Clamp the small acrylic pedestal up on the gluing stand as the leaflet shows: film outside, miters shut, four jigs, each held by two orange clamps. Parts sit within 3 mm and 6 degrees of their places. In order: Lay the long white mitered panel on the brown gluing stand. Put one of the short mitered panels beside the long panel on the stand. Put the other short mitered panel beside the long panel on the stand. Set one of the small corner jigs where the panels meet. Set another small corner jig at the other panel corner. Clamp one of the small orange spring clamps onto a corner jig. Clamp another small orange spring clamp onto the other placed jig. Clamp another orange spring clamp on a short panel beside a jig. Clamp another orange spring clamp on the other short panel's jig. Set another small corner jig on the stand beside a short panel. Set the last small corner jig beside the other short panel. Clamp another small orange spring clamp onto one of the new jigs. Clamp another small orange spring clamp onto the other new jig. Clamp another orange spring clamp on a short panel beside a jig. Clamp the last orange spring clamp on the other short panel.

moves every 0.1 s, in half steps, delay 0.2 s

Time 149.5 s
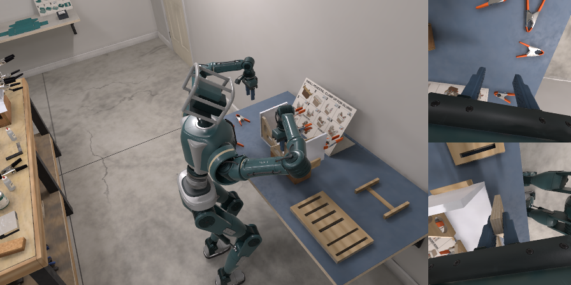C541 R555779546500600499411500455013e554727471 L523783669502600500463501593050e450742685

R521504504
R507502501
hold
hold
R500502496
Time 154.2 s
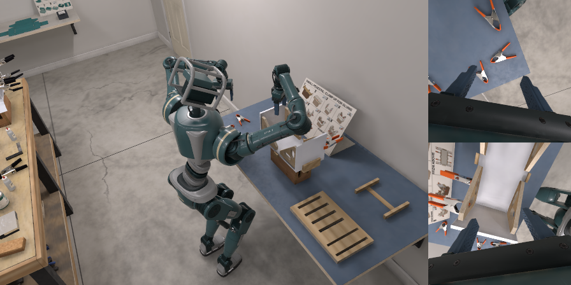C541 R552758604500600500452500412080e565724533 L477782672500600498402500518079e404730692

B499516542
B500511528
L501500497500500500500 B500505513
L502500499 B501502508
B504503516
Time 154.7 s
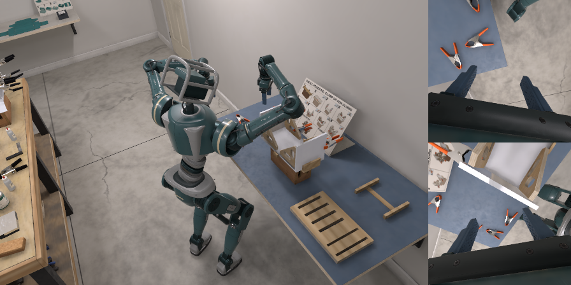C541 R541758624500600500464500407080e563724554 L457783681501600498400501504079e382730690

B508508531
B512512546
B515515558
B517517566
B517519573
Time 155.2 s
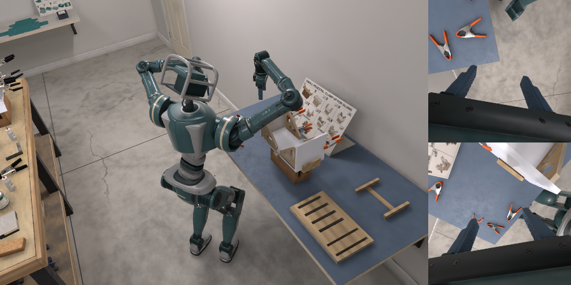C541 R533758642500600500476500403080e564724576 L443782688501600499400501492079e368730688

B518520576
B518520577
B518520573
B516518567
B515515560
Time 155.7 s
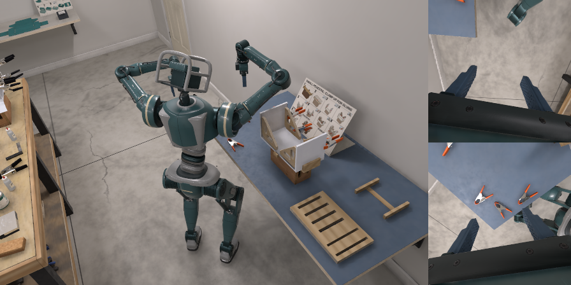C541 R509758678500600500503500400080e557724622 L410783698501600499406501465079e337730677

B512512549
B509509536
B505506522
hold
hold
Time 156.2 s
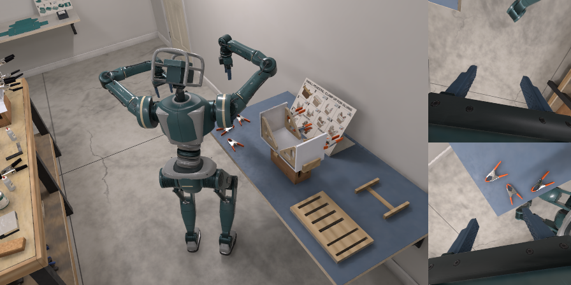C541 R490758696501600500520500402080e546724649 L389783699502600499413501450079e321730667

hold
hold
hold
R514512507500492500500 L517508493500490500500
R535526515500480500500 L537518484499478498500
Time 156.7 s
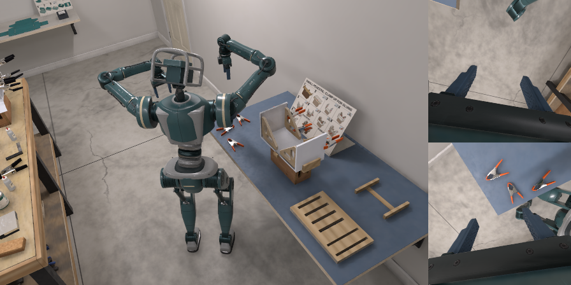C541 R490759695500600500520500402080e546724649 L389783699501600499414501450079e321730667

R562548528502466499500 L567534473499462498500
R581564537502454499500 L590546466499448498500e563474545
R594576542503446497500 L606554458497440499500e584468553
R600580546503442497500 L612556456497436497500e597470554
R603580547503440497500 L614558455498434496500e610476553
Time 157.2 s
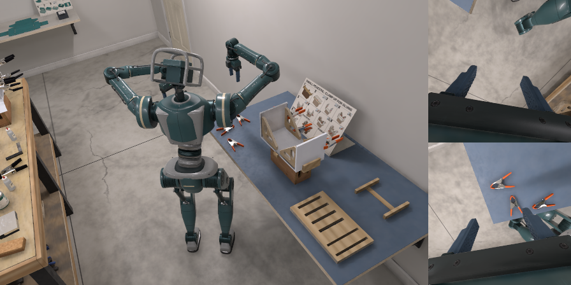C541 R506771703501600500550500414080e553734646 L407792692503600498437501422079e334725677

R602580545503440497500 L615558454500432496500e620480546
R604580544504440498500 L618558455500432496500e632486539
R604580544504442498500 L617556458499434494500e637490525
R605580542504442498500 L617554458499436494500e643496514
R604580540504442498500 L616554461499436494500e644502501
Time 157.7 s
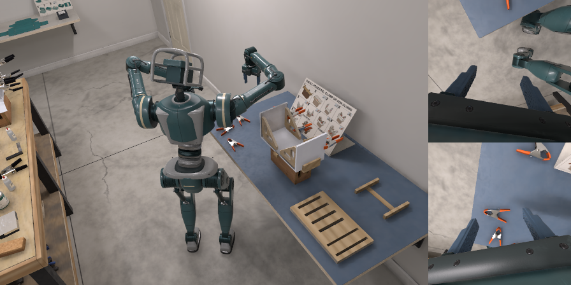C541 R533792715501600502588500452080e558746643 L437807680506600500492500400079e367720688

R604578540504442498500 L612556462502438495500
R604580540504444498500 L604560464502442495500
R600580540506446498500 L581564471500456496500
R594580536505448496500 L556566482500470496500
R571578528503460497500 L527556493501486497500e536548508
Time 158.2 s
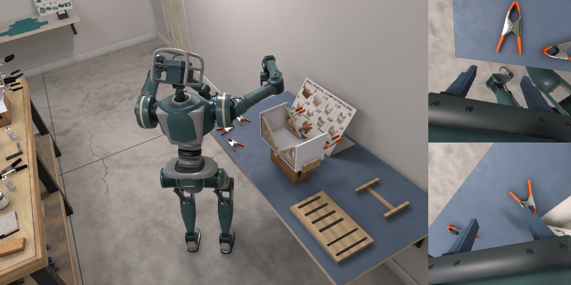C541 R560814726499600504600501501080e556755648 L464823670508600504543500410079e401724686

R546576521502472499500 L510540498e508550518
R523560514502486499500 L501520502e496532515
R508540508
R501520502
hold
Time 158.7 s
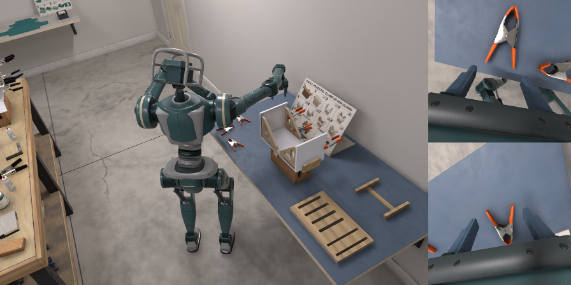C541 R571831730499600504597500523080e550764657 L468832669509599505548500412079e406733688

hold
hold
R498510501 L500512500
R497524499 L500524500e501524508
R495540498500498500500 L501542497e504546514
R497550497 L501550497e501560517
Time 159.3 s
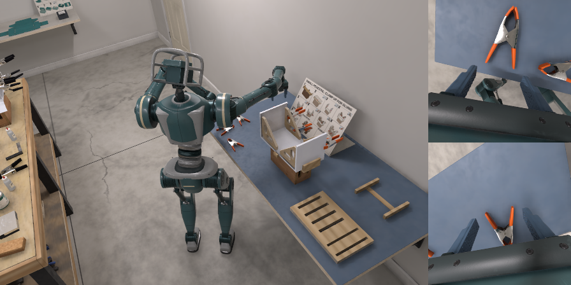C541 R571833730499600505597500523080e549765657 L467833669509600505548500412079e406735689

R497550499 L501552497e500562515
R499544498 L500544500e493558514
R500532500502498499500 L498532501e493546509
R500520500 L499520498e492532508
R498508501500500500500 L500508500e495514504
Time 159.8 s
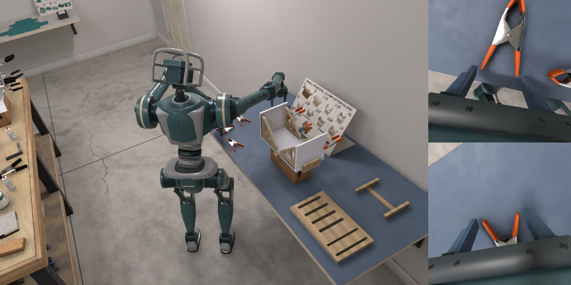C541 R570845730499600505597500524080e548771658 L468846669509600504548500412079e405750692

Le500504500
R500500500
L500500500500502500500
hold
L500500500
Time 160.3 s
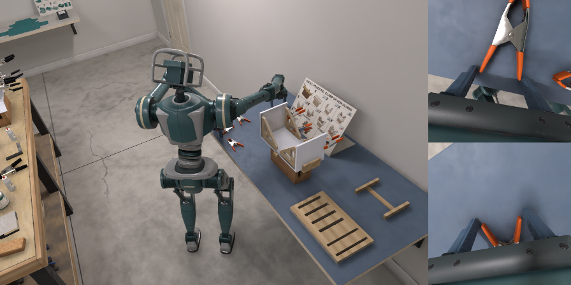C541 R570847730499600505597500524080e547772658 L468847669509599505548500412079e405752693

R500500500500500500460 L500500500500500500460
R500500500500500500460 L500500500500500500460
R500500500500500500460 L500500500500500500460
R500500500500500500490 L500500500500500500490
R500500500500500500490 L500500500500500500490
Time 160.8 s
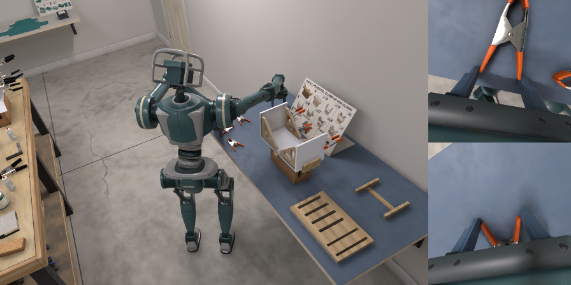C541 R570846730499600505597500524067e547772658 L468847669509599505547500412065e405752693

R500500500500500500490 L500500500500500500490
R500498500500500500490 L500498500500500500490
R500490500500500500490 L500490500500500500490
R497478499499502498490 L500478500499498498490
R488460492500508496490 L494462501495494493490
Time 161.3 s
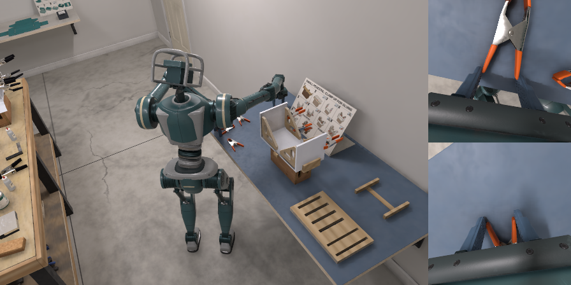C541 R570846730499600505597500524057e548771658 L468846669509600504547500412056e405752693

R476444484499518494490 L484448503488488488490
R459434472499532487490 L471444504478476479490
R443434459497546482490 L463444505468468470490
R428432450496556480490 L457442508463462464490e350506517
R421428443497562477490 L454438509458460459490e339516500
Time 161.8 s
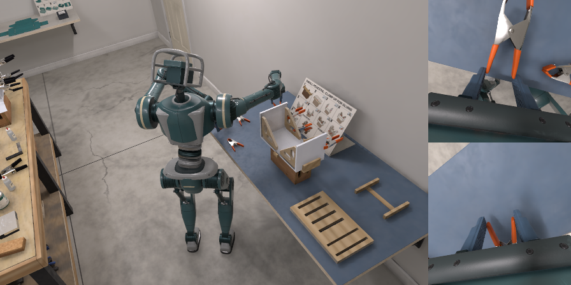C541 R564833726508600504599492507047e556761648 L464835670521598495557484420046e385748697

R417426438492564475490 L452440510458460459490
R415424434488566477490 L454442509462460462490
R413422435484566479490 L463452510469468470490
R412424433482566479490 L475468508478478479490
R410424434479566481490e467448538 L489484505489488490490
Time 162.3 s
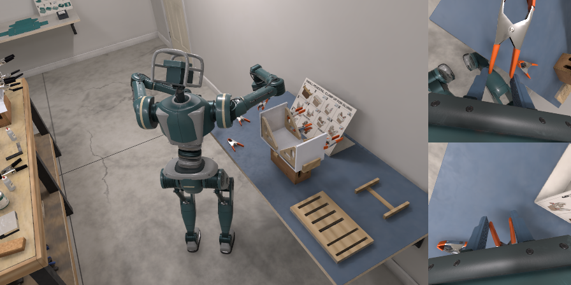C541 R544814709528595489584471455040e557752646 L452819672558578478566439456039e346754692

R409424435478566484490e458422538 L496494502496496495490
R405420432475566487490e452408530 L500498500499500498490
R403420433474566490490e455422522 L500500500500500500490
R402420434471568493490e463446516 L500502500501500502490
R400420434470568496490 L500500500501500502490
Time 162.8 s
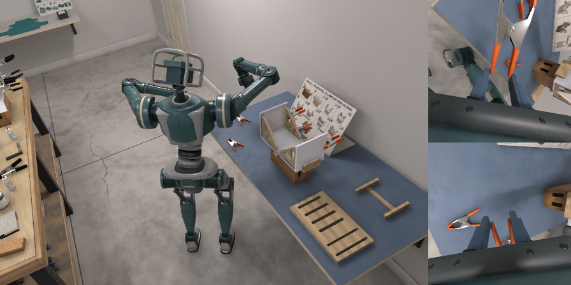C541 R521794691527586457540449424033e547734654 L449816673565572476564431466032e341756690

R400418434471566497490 L500500500500500500490
R399416437470566502490 L500500500500500500490
R395416439470566506490 L500500500500500500490
R397418442472566510490 L500500500502500499490
R400418445472564512490e515474459 L500500500502500499490
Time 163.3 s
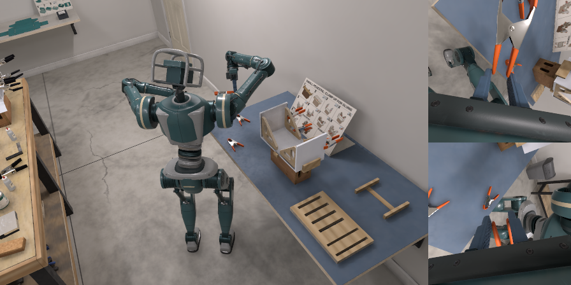C541 R496774674496571430492430429029e544726652 L449816673565572476564431466028e341756690

R404422450475562513490 L500500500500500500490
R423436464479550511500 L500500500500500500490
R447456477484534509500 L500500500500500500490
R472474490492518506500 L500500500500500500490
R488488497497508503500 L501500502500500500490
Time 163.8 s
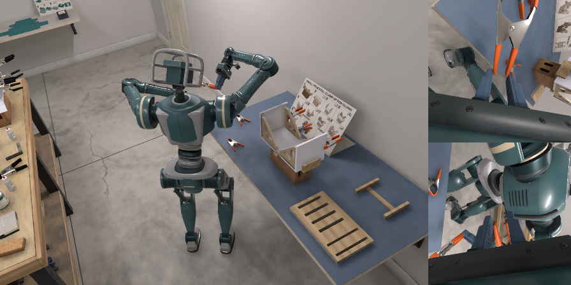C541 R472756660453554430467416457027e548721642 L449816673565572477564431466024e341756690

L501500502500500500490
L500500500500500500490
L499500498500500500490
L500500500500500500490 B498499496
B494499488
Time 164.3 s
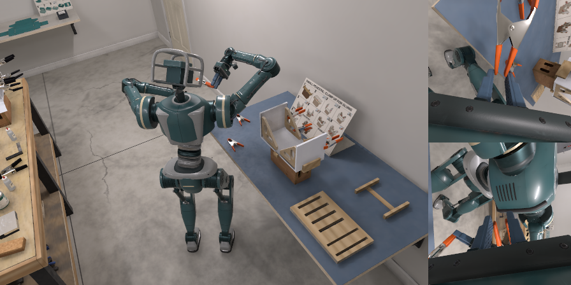C541 R471754659450553431466415459027e549721641 L449816673565572476564431466021e341756690

B489498477
B484497467
L499498498 B479496457
B474496449
B470496441
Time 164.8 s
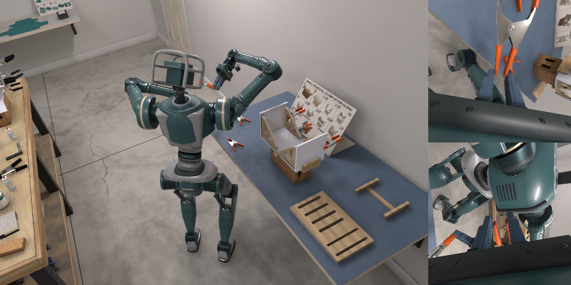C541 R475754651445553435463415462027e552721623 L455816666563572472561431461020e350756692

B467495434
B465495428
B462495423
B460495420
B459495417
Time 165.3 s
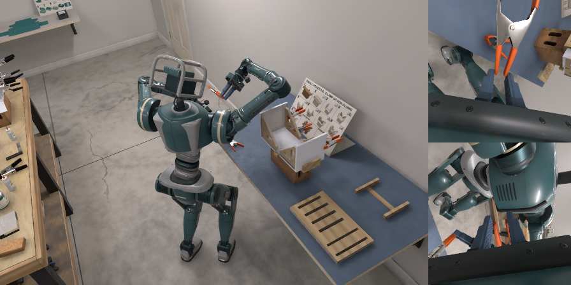C541 R485754623431553450456415471027e553721576 L469816642554572458551431448020e374756691

B459495417
B459495418
B461495420
B462495423
B464495427
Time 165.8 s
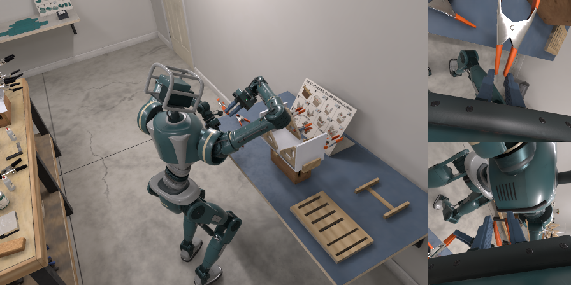C541 R487754584420553473449415486027e538721519 L478816608539572443533431435020e402756683

B467495433
B471496439
B475496448
B479497457
B483497466
